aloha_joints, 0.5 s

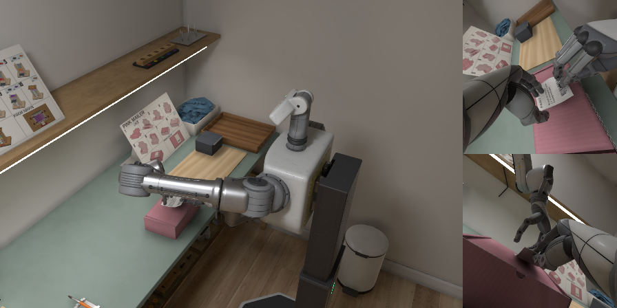R joints 0 13 -49 99 -89 -46 96, 536 -17 935, 85 6 -53, 53 4 85, 0, tips 18 44 133, 25 54 135, 7 57 134, -11 51 130. L joints 88 39 -111 83 -60 26 147, 600 18 939, -4 12 -99, -28 95 13, 42, tips 14 -22 134, 25 -79 135, 6 -80 135, -11 -80 131. Torso joints 812. Base. Camera -266 1144 2171, 36 -73 -58, -89 -46 2
[1.537, 0.683, -1.939, 1.447, -1.039, 0.456, 2.572, 0.40, 0.014, -0.022, 0.134, 0.025, -0.079, 0.135, 0.006, -0.080, 0.135, -0.011, -0.080, 0.131, 0.008, 0.234, -0.857, 1.731, -1.553, -0.807, 1.673, 0.00, 0.018, 0.044, 0.133, 0.025, 0.054, 0.135, 0.007, 0.057, 0.134, -0.011, 0.051, 0.130, 0.812, 0.000, 0.000, 0.000]

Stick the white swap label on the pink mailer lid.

[1.495, 0.644, -1.949, 1.400, -1.047, 0.438, 2.551, 0.40, 0.014, -0.022, 0.134, 0.025, -0.079, 0.135, 0.006, -0.080, 0.135, -0.011, -0.080, 0.131, 0.006, 0.238, -0.860, 1.722, -1.563, -0.808, 1.689, 0.00, 0.013, 0.058, 0.127, 0.022, 0.044, 0.131, 0.006, 0.051, 0.132, -0.011, 0.051, 0.130, 0.812, 0.000, 0.000, 0.000]
